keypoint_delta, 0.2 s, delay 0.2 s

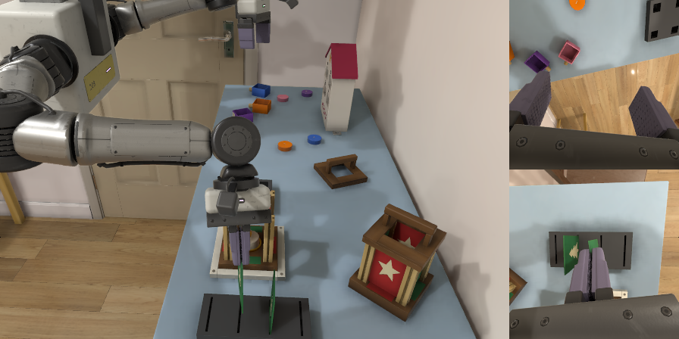R -16 443 431, 7 86 -50, -99 0 -12, 2. L 7 294 1062, 5 99 -14, -40 -10 -91, 94. Base. Camera 617, 1 55 83, 100 -1 0

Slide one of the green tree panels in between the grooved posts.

R486450525528499513539499504 L500500500 B500500500
